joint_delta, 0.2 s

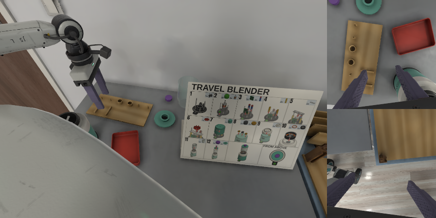R joints 42 92 -42 123 -89 90 22, 329 -409 964, 0 0 -100, 18 -98 0, 128. L joints 84 96 -90 109 -89 80 -40, 342 490 925, 4 -5 -100, -80 -61 0, 69. Torso joints 393. Base. Head 36 49. Camera 133 46 1358, 53 39 -76, 59 -81 0

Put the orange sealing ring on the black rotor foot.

R500502500499501498497500 L500498500500499500502500 B497500448
